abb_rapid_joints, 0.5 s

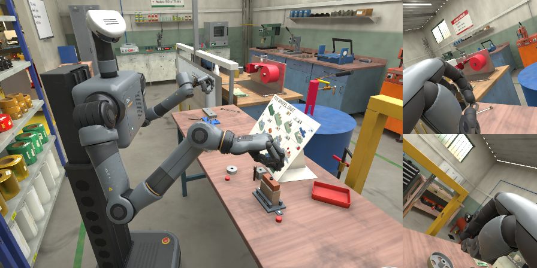R joints 10 22 2 126 -4 -63 24, 607 -339 1117, 63 -13 -77, 75 -16 64, 0, tips 17 41 123, 24 52 125, 6 50 124, -13 41 61. L joints -12 31 10 141 -22 -86 67, 438 474 1102, 50 33 -80, -33 -78 -53, 1, tips 18 -32 108, 25 -55 109, 6 -45 65, -13 -42 58. Torso joints 674. Base. Camera 426 -886 1485, -4 90 -44, 100 3 -3
T_ROB_R: MoveAbsJ [10.4,21.5,2.0,126.2,-3.8,-63.3,24.1], vmax, fine, tool0;
T_ROB_R: g_MoveTo 0.0;
T_ROB_R: Set_thumb [16.5,41.4,122.7];
T_ROB_R: Set_index [23.9,52.4,124.8];
T_ROB_R: Set_middle [5.6,50.3,124.3];
T_ROB_R: Set_ring [-13.3,41.5,60.8];
T_ROB_L: MoveAbsJ [-12.1,31.2,9.8,141.2,-21.7,-86.0,67.4], vmax, fine, tool0;
T_ROB_L: g_MoveTo 1.1;
T_ROB_L: Set_thumb [17.6,-32.3,108.3];
T_ROB_L: Set_index [24.6,-54.9,109.4];
T_ROB_L: Set_middle [5.6,-44.9,64.8];
T_ROB_L: Set_ring [-13.4,-42.0,58.4];
Set_torso [674.5];
Set_base [0.0,0.0,0.0];

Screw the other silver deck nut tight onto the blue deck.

T_ROB_R: MoveAbsJ [10.3,21.5,2.0,126.2,-3.9,-63.2,24.1], vmax, fine, tool0;
T_ROB_R: Set_thumb [16.9,43.9,121.8];
T_ROB_R: Set_index [23.9,49.3,124.0];
T_ROB_R: Set_middle [5.6,48.9,123.5];
T_ROB_R: Set_ring [-13.3,41.5,60.7];
T_ROB_L: MoveAbsJ [-12.4,29.5,18.8,130.1,-11.8,-92.3,64.2], vmax, fine, tool0;
T_ROB_L: g_MoveTo 0.3;
T_ROB_L: Set_thumb [19.1,-37.2,106.3];
T_ROB_L: Set_index [24.7,-50.9,107.6];
T_ROB_L: Set_middle [5.6,-44.9,64.7];
T_ROB_L: Set_ring [-13.2,-41.2,59.0];
